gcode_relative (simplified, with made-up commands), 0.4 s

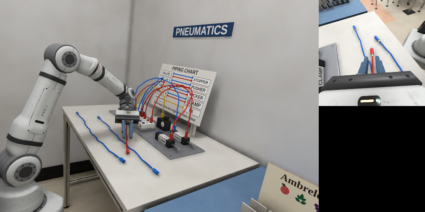R 402 -218 879, -59 -45 -67, -62 79 1, 20. Base. Camera -343 -658 1240, 90 37 -24, 40 -91 11

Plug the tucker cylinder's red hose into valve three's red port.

G91 G1 X-8.9 Y-6.4 Z-5.7
